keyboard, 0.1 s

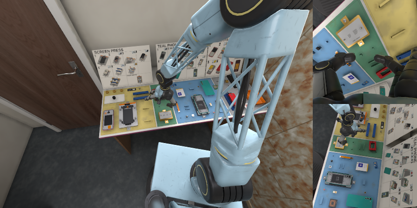R 51 740 473, 0 100 0, -90 0 44, 49, tips 0 -37 159, 30 125 157, 0 35 161, -30 125 157. Camera 816, 0 84 54, 100 0 0

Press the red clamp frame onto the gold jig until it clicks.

> a3 r1 w10 q8
